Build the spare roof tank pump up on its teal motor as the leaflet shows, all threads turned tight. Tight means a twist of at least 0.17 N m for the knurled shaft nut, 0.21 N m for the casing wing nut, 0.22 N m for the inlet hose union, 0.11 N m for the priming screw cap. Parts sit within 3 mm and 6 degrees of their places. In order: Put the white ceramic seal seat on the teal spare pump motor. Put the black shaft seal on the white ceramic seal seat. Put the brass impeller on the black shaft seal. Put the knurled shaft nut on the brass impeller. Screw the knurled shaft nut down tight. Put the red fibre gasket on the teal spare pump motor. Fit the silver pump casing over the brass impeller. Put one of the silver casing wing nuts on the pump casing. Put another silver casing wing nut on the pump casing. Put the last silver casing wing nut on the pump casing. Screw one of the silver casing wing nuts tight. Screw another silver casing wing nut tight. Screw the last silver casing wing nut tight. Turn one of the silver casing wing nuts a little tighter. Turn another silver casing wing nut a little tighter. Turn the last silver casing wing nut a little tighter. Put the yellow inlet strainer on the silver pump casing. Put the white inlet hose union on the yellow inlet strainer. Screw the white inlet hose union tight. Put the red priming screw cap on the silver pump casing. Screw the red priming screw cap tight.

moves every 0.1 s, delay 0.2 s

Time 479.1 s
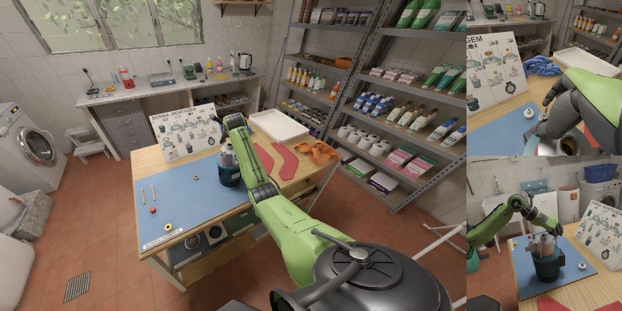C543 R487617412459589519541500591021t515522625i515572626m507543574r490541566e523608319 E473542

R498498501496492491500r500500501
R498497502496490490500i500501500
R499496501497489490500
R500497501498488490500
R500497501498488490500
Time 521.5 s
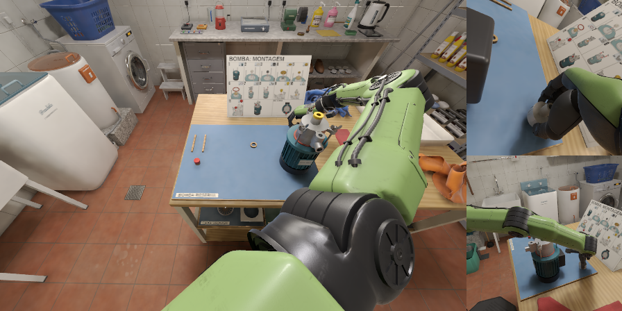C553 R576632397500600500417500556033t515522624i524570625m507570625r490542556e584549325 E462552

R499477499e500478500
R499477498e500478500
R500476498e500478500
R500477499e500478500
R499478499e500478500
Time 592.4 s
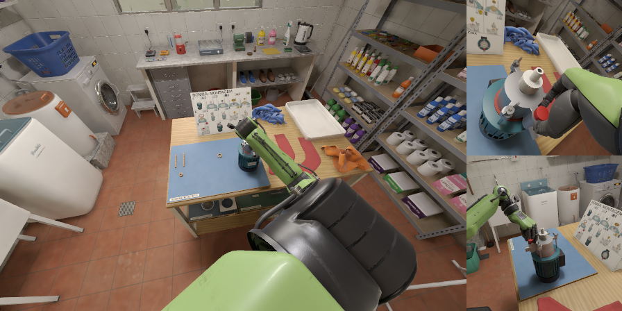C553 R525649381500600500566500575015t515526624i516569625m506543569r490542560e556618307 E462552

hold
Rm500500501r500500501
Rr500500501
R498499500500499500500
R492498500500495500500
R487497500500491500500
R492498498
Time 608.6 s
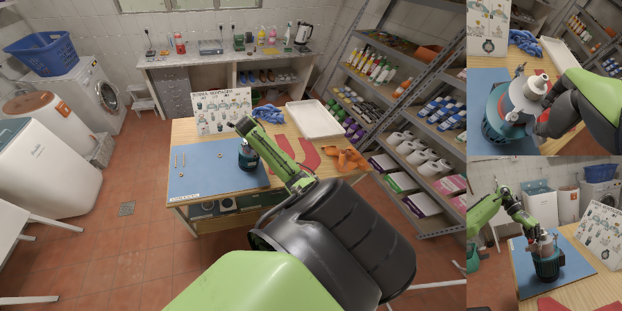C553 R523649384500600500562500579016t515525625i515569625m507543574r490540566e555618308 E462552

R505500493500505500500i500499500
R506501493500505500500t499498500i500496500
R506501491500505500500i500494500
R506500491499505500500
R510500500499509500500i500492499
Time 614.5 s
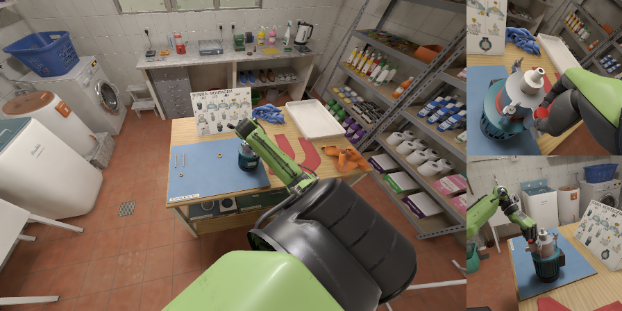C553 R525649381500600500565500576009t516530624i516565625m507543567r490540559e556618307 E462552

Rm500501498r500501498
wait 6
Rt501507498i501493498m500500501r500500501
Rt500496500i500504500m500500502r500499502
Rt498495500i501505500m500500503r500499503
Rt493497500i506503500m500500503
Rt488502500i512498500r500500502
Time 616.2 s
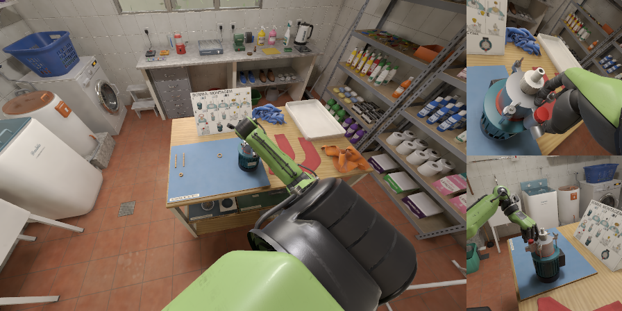C553 R525649381500600500565500576006t500533624i531562625m507544568r490541560e556618307 E462552

Rt513509499i494490497
Rt513509498r500500501
Ri494490496m500500501
Rt513511496i494489495
Rt513512496i494489495
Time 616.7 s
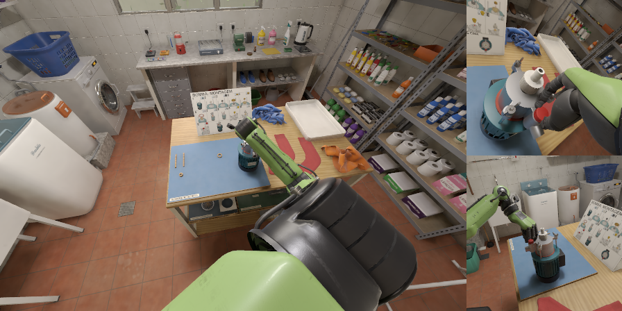C553 R525649381500600500565500576002t504534624i527560625m507544569r490541561e556618307 E462552

Rt513514495i494488495
Rt513515495i495487495
Ri496486495
Rt510517494
R499500500t504500499i498502500
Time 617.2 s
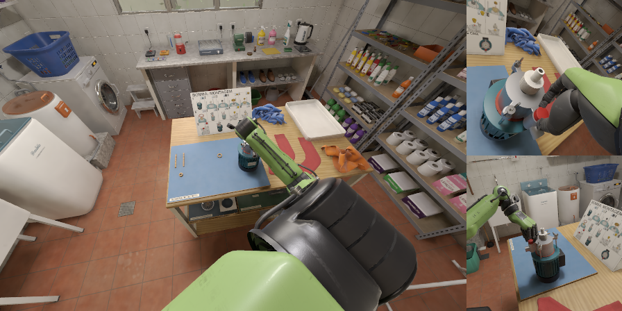C553 R525649381500600500565500576009t512530625i518564625m507544570r490541562e556618307 E462552

Rt502497499i499505500
Rt501496500i499505500
Rt496497500i503503500
Rt489500500i510499500
Rt484505500i514495500
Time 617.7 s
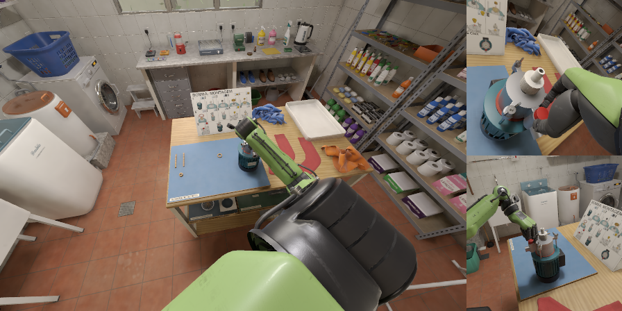C553 R525649381500600500565500576015t517527624i515569625m507544570r490541562e556618307 E462552

Rt486507500i513493500
Rt495509499i506492499
Rt505512499i498489498
Rt511515498i493485496
Rt513510499i493489497
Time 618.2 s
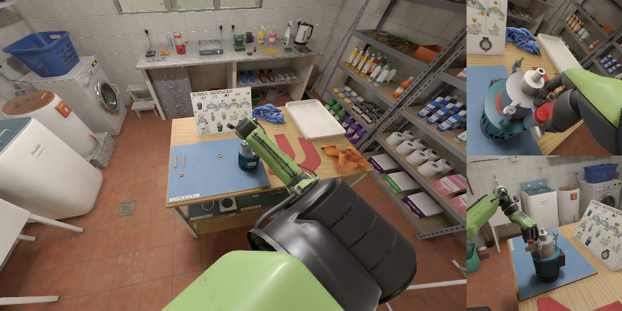C553 R525649381500600500565500576004t500534624i531561625m507544570r490541562e556618307 E462552

hold
Rt513510498i494491496
Rt513511497i494490495
Rt513512496i494490495
Rt513513495i494489495
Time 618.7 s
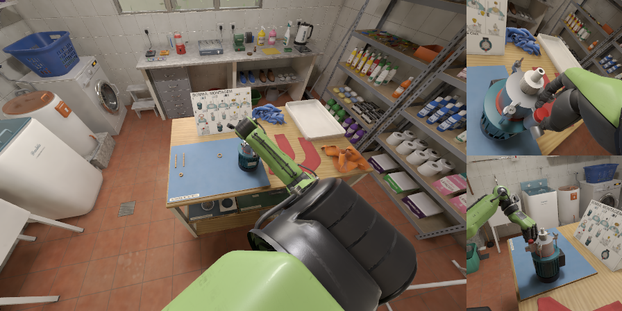C553 R524649381500600500565500576003t505534625i526560625m507544570r490541562e556618307 E462552

Rt513515495i495487495
Rt512516494i496486495
hold
Rt504500499i497501500
Rt502498499i498503500
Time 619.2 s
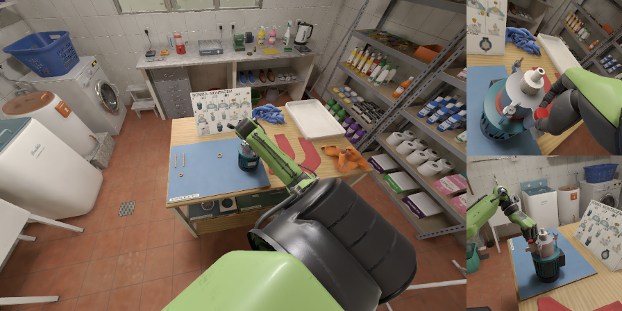C553 R524649381500600500565500576009t514530625i517564625m507544570r490541562e556618307 E462552

Rt501496500i499505500
Rt498497500i501504500
Rt491499500i507501500
Rt486503500i513497500
Rt485507500i515493500
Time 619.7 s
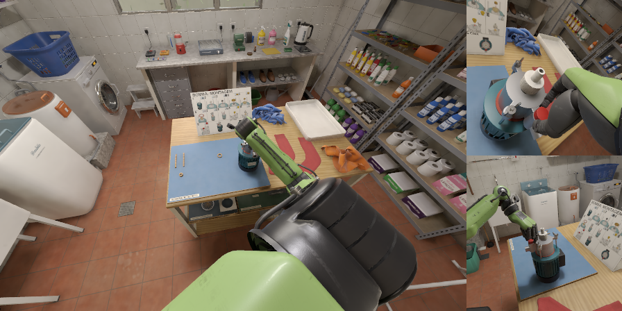C553 R525649381500600500565500576015t516526624i516569625m507544570r490541562e556618307 E462552

Rt491508500i509492500
Rt500511499i500490498
Rt509514498i493486496
Rt511515497i492486495
Rt513510499i495491497
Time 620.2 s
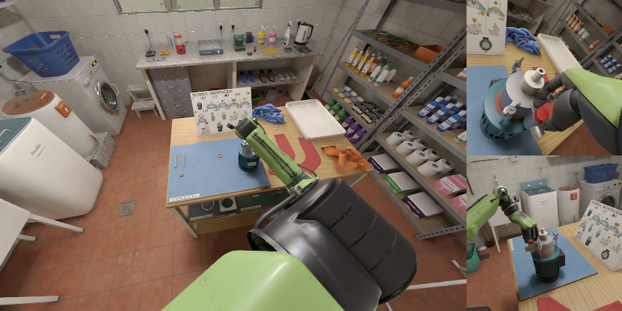C553 R525649381500600500565500576001t501535624i529558625m507544570r490541562e556618307 E462552

Rt513509498i495491496
Rt514510498i495490496
Rt514511496i494490495
Ri494489495
Rt513514495i494488495
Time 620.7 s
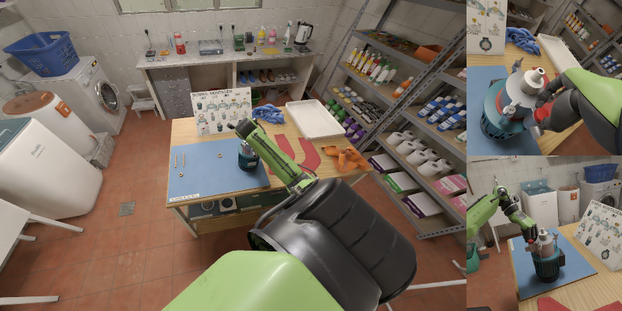C553 R524649381500600500565500576004t505533624i526560625m507544570r490541562e556618307 E462552

Rt513515494i495487495
Ri496486495
hold
Rt503499499i498502500
Rt501496500i499505501
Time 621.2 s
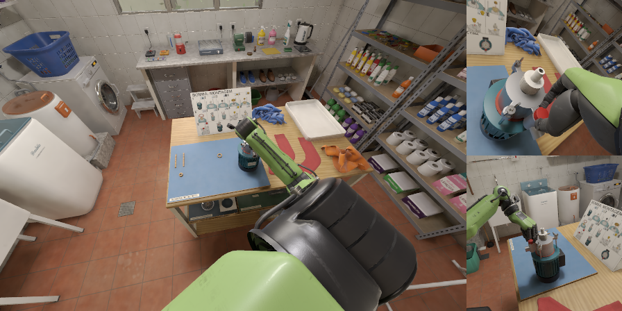C553 R525649381500600500565500576009t516530624i516564625m507544570r490541562e556618307 E462552

Rt499496500
Rt494498500i505503500
Rt487502500i511499499
Rt484506500i515495500
Rt488508500i511493500
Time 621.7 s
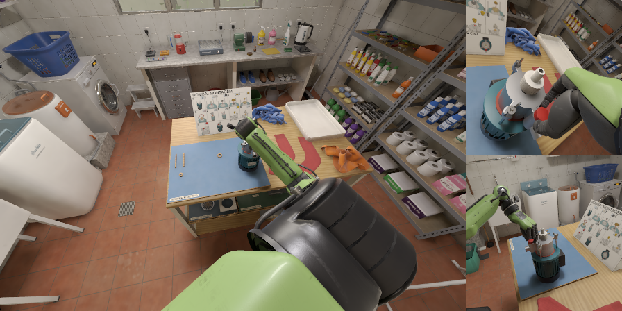C553 R525649381500600500565500576015t514526624i518569625m507544570r490541562e556618307 E462552

Rt497509499i504491499
Rt506512499i496488497
Rt511515498i492485496
Rt513510499i494490497
hold
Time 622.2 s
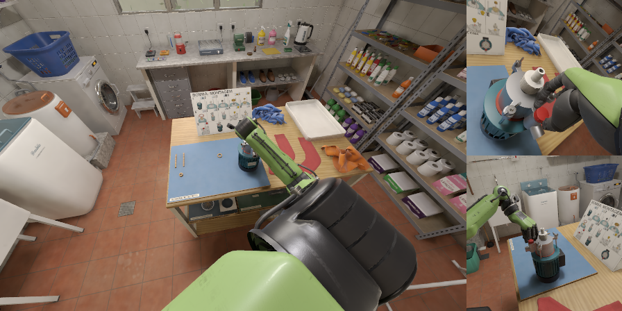C553 R525649381500600500565500576001t502535624i529558624m507544570r490541562e556618307 E462552

Rt513510498i495490496
Rt513511497
Ri495490495
Rt513512496i495489495
Rt512513496i495489495
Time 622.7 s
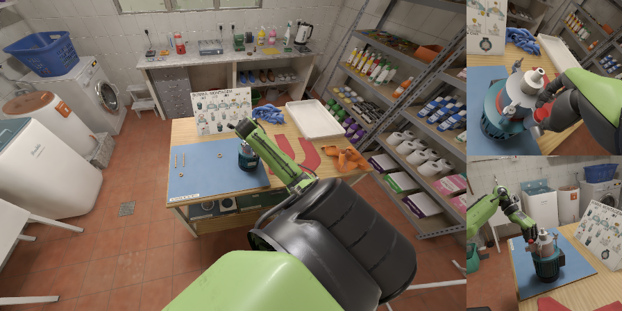C553 R524649381500600500565500576004t505533624i526560626m507544570r490541562e556618307 E462552

Rt511514495i495488495
Rt510515495
Rt500500499i498502500
Rt499497499i501504500
Rt498497500i501505500
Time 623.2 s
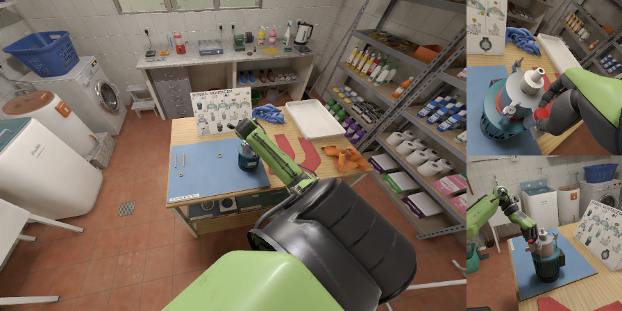C553 R525649381500600500565500576009t512530624i520563625m507544570r490541562e556618307 E462552

Rt496498500i503503500
Rt493501500i506500500
Rt491505500i509496500
Rt491506500i508494500
Rt497507500i504493500
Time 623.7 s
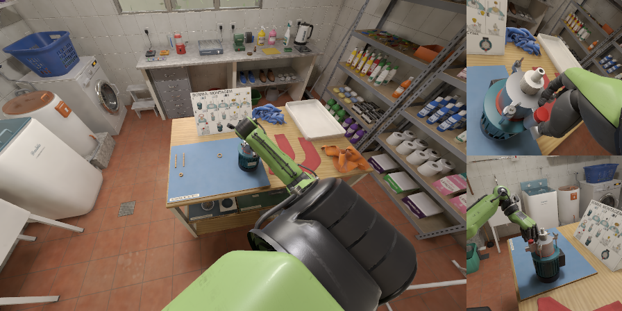C553 R525649381500600500565500576013t506528624i525568625m507544570r490541562e556618307 E462552

Rt504510499i497490498
Rt511514498i493486496
Rt512515497i493486495
Rt513509499i495491497
hold
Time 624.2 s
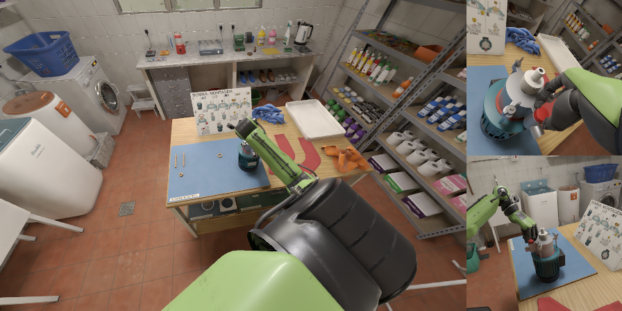C553 R525649381500600500565500576000t502536624i528558625m507544570r490541562e556618307 E462552

hold
hold
hold
Rt511511498i496490496
Ri495490496
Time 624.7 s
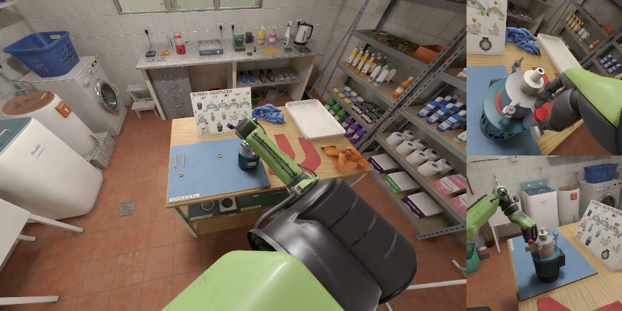C553 R524649381500600500565500576003t504534625i527559625m507544570r490541562e556618307 E462552

hold
Ri496490496
Rt504511498i498491497
Rt498503499i502499499
Rt495499499i504503500
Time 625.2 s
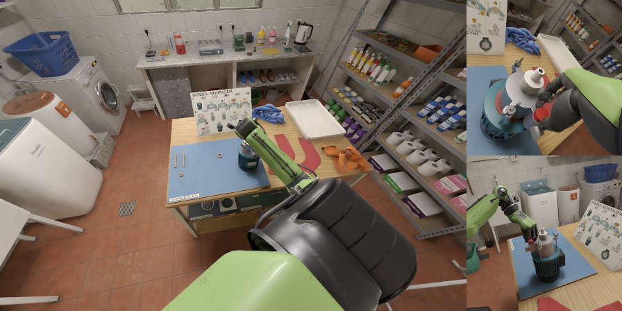C553 R524649381500600500565500576004t505533625i526560625m507544570r490541562e556618307 E462552

Rt498497499i502505500
Rt504495499i497507500
Rt510494500i491507500
Rt512495500i488505500
Rt499501500i501499500
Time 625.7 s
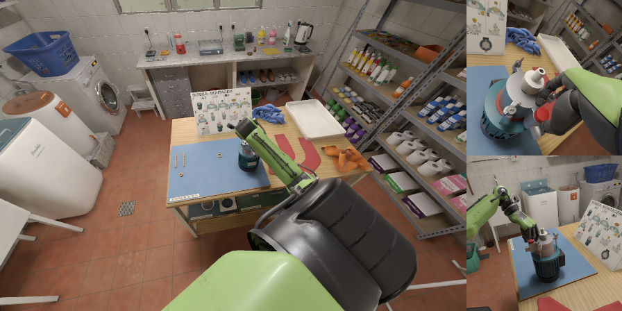C553 R524649381500600500565500576010t504530624i527566625m507544570r490541562e556618307 E462552

Rt501499500i498499500m500500502r500499502
Rt504498500i497500500m499499504r500499504
Rr500499504
Ri497501500
R500500499i498500500
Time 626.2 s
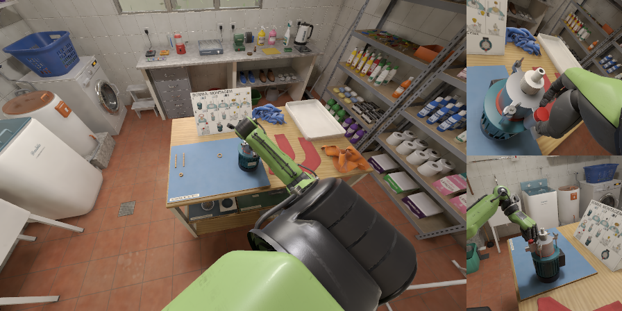C553 R525649381500600500565500576015t513526624i518569625m506544573r490540565e556618307 E462552

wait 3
R500500500t500503500i500496500
hold
Rt500503500i500496500
Rt500503500
Ri499500500
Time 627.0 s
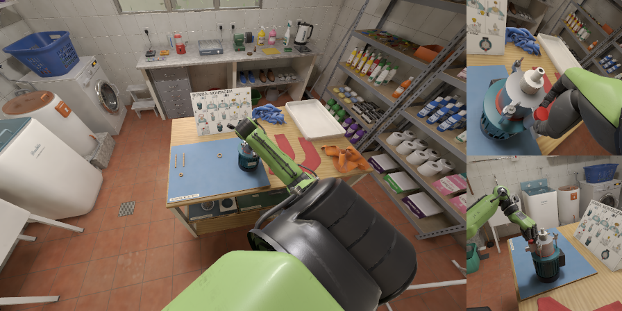C553 R525649381500600500565500576013t515527624i516567625m506543574r490540566e556618307 E462552

Rt500499500i500498499
Rt500504499i501493498m500500499r500500499
Rt500510498i501487497m500500497r500500497
Rt500508498i501490498
Rt500508498i501490498m500500497r500500497
Rm500500497r500500497
R500500499t501509498m500500497
Rm500500497r500500497
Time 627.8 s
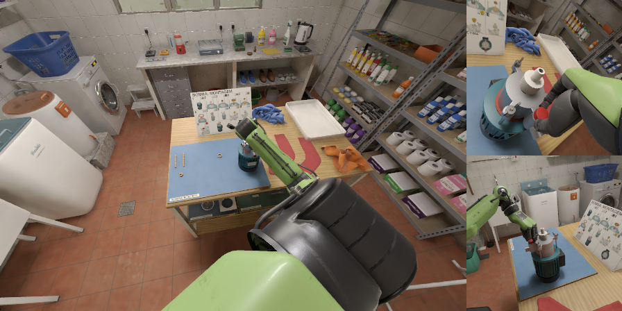C553 R525649381500600500565500576010t515529624i515565625m506543571r490540563e556618307 E462552

Ri502489497m500500497r500501497
Rm500500497
Rm500500497r500501498
Rt501510497i501488496r500501498
Rm500501498
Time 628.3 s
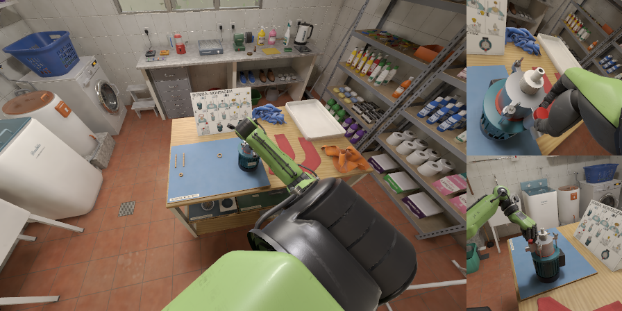C553 R525649381500600500565500576010t516529624i516565626m506543566r490541558e556618307 E462552

Rr500501499
Rt501512497i502487496m500501499r500501499
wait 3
Rt501507498i501493498m500500501r500500501
Rt500496500i500504500m500500502r500499502
Rt498495500i501505500m500500503r500499503
Rt493497500i506502500m500500503
Rt488502500i512498500r500500502
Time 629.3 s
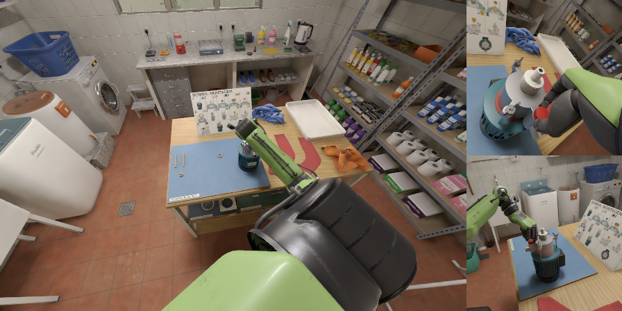C553 R525649381500600500565500576013t516528624i516566625m506545564r490542557e556618307 E462552

Rt486506500i514494500m500500502
Rt490508500i509493500r500500502
Rt499510500i501491499m500500502
Rt508513499i494487497
Rt512514497i492485495
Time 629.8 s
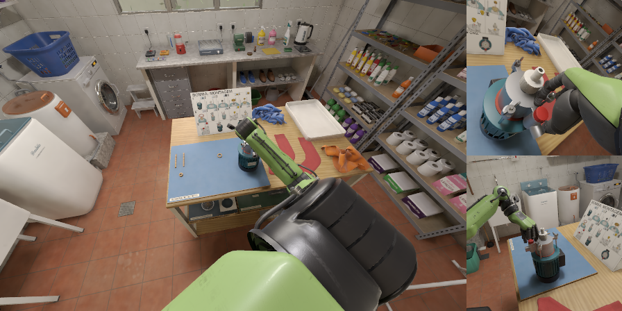C553 R525649381500600500565500576006t500532624i531562625m506545568r490542560e556618307 E462552

Rt513509499i494489497
Ri494490496r500500501
Rt513509498
Rt513510497i494489495m500500501
Rt513511496i493488495
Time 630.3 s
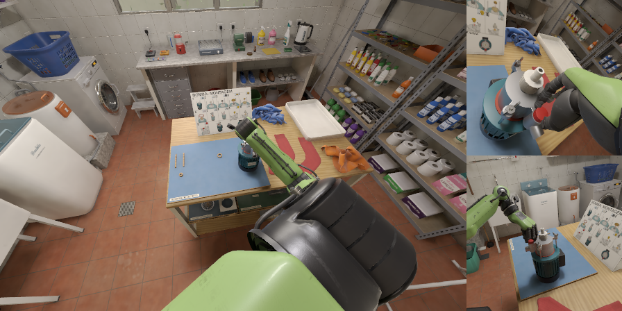C553 R525649381500600500565500576003t504535625i527560626m506545569r490542561e556618307 E462552

Rt513512495
Rt514513495i494487495
Ri496486495
Rt513515495
Rt509498500i496503500
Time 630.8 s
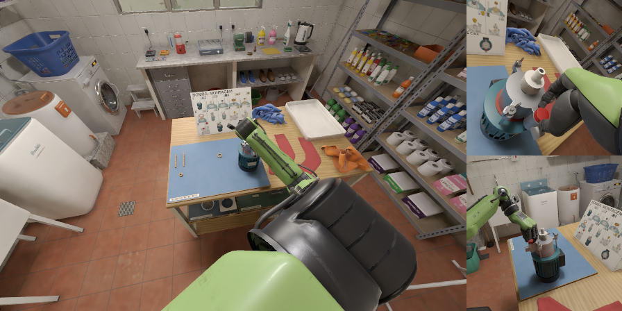C553 R525649381500600500565500576007t508531624i519562625m506545570r490542562e556618307 E462552

Rt509495501i497506500
hold
R500500499500501500500t498497500i504503500
R500500500t489501500i510499500
Rt484505500i514495500
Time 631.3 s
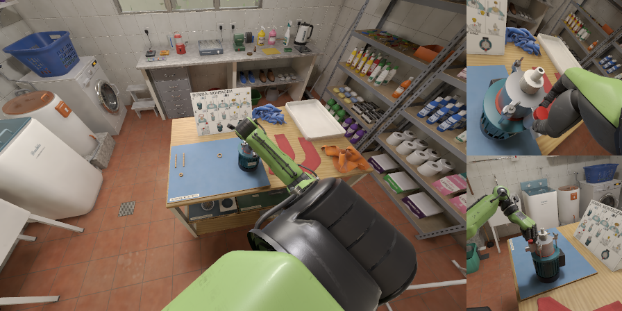C553 R525649381500600500565500576015t517526624i515568626m506545570r490542562e556618307 E462552

Rt486507500i513493500
Rt494509499i505492499
Rt504512499i497489498
Rt511515498i492485496
Rt513509499i493489496
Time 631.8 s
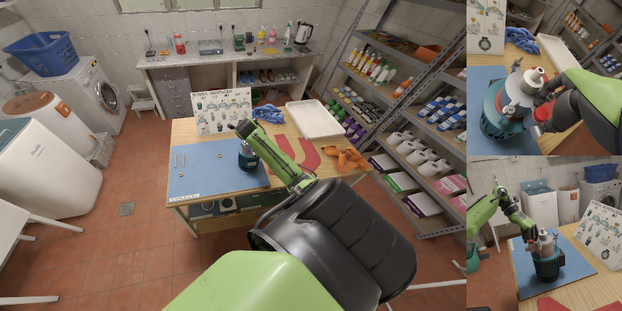C553 R525649381500600500566500575004t500534624i531560625m506545570r490542562e556618307 E462552

hold
Rt513509498
Rt513509497i494489495
Rt514510497i493489495
Rt515510496i493489495
Rt517511496i494488495
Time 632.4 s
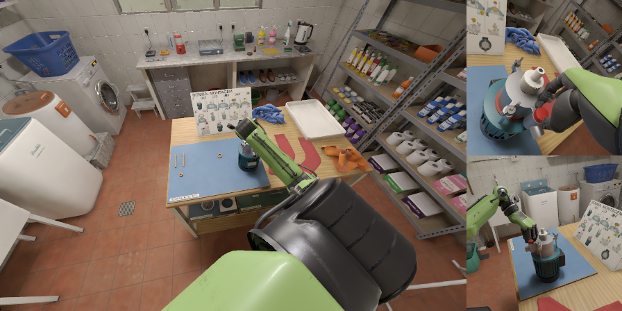C553 R525649381500600500565500576002t503535623i526559625m506545570r490542562e556618307 E462552

Ri495488495
Rt517514496
Rt514497501i496503500
Rt514495501i497505500
Rt511493501i498506500
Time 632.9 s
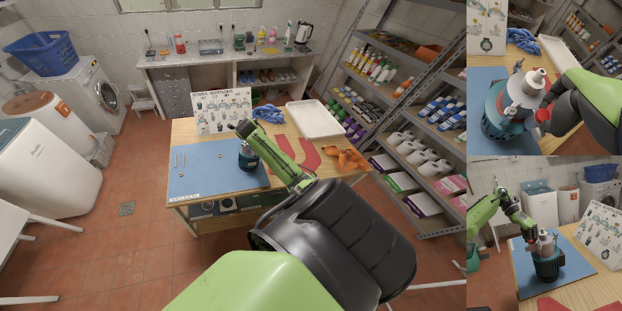C553 R525649381500600500565500576007t505532623i517562625m506545570r490542562e556618307 E462552

Rt502496500i501504500
Rt492499500i507501500
Rt486503500i514496500
Rt485507500i515493500
Rt491508500i509492500
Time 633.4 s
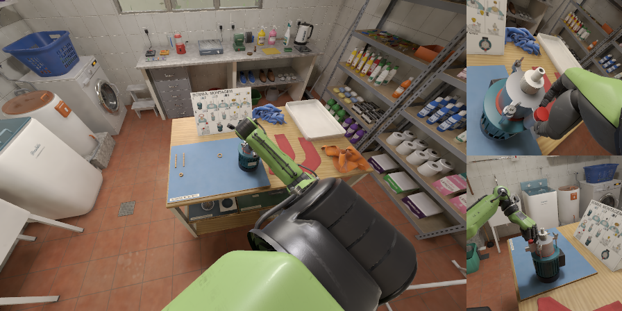C553 R525649381500600500566500576016t512525624i520569625m506545570r490542562e556618307 E462552

Rt501511500i500490499
Rt509514498i493486496
Rt511514498i491485495
Rt512509499i493490496
Rt513509498
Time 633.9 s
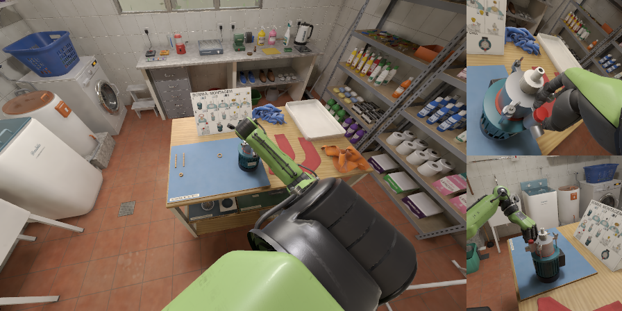C553 R525649381500600500566500575000t502536624i529558625m506545570r490542562e556618307 E462552

Ri494490496
Rt514510497i494490495
Rt515511497i493489495
Rt516511496
Rt517512496i495488495
Ri496487495
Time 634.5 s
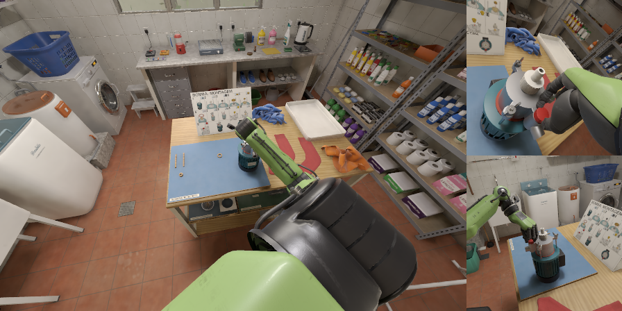C553 R525649381500600500565500576003t503534623i523560625m506545570r490542562e556618307 E462552

Rt517514496
Rt514510498i498491497
Rt513501500i498499499
Rt511493501i498506500
hold
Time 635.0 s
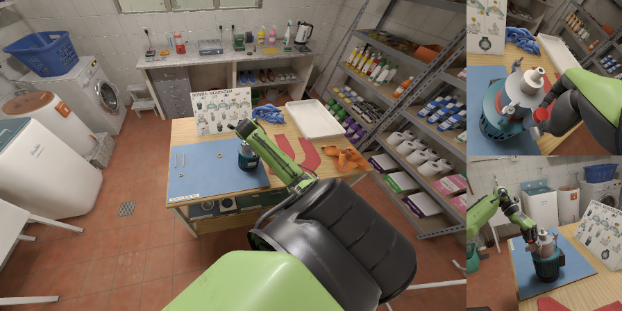C553 R525649381500600500565500576007t507532623i517563625m506545570r490542562e556618307 E462552

Rt505496500
Rt500498500i500502500
Ri501501500
Ri500499500
Ri499500500m500500502r500500501
